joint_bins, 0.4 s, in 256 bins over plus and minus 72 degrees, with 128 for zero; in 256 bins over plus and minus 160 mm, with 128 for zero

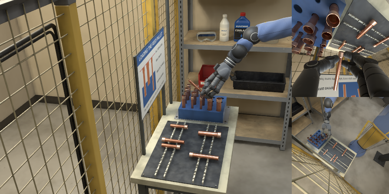R joints 77 74 -91 108 -38 2 -8, 788 -396 189, 46 48 -75, -66 75 7, 8, tips 0 -14 176, 15 18 177, -15 13 178. Torso joints 834. Base. Camera 140 1022 976, 52 -72 -46, -83 -55 -7

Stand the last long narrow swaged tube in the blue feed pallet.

113 138 135 123 151 152 198 0 128 128 128 128 128 128 128 128 128 128 128 128 128
